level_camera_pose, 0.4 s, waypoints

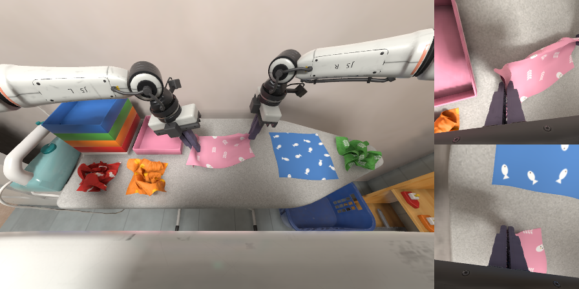R 133 432 346, -11 99 0, 0 0 -100, 2. L -74 417 278, 28 96 0, 96 -28 -1, 3. Base. Head 0 55. Camera 1345, 0 82 57, 100 0 0
R533608336489599500500500400002 L482604320528596500596472499003 B500500500 E500500

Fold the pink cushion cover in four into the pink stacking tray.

R536609338491600500500500400000 L482610320538592500592462501002
